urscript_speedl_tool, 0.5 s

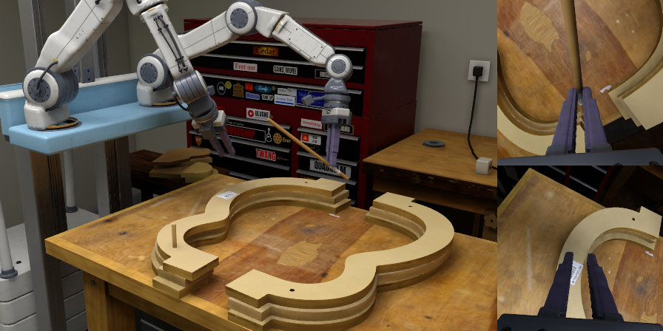R -61 410 1450, 32 80 51, 93 -16 -32, 20. L 213 424 1398, -9 96 -28, -34 23 91, 7. Camera 1449, 0 30 96, 100 0 0

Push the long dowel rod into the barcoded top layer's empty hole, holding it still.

speedl(in_tool([0.056, 0.046, 0.189, -0.13, -0.22, -0.06]), a=5) # right
rq_move(254) # right
speedl(in_tool([-0.017, 0.106, -0.040, 0.06, 0.56, -0.73]), a=5) # left
rq_move(255) # left
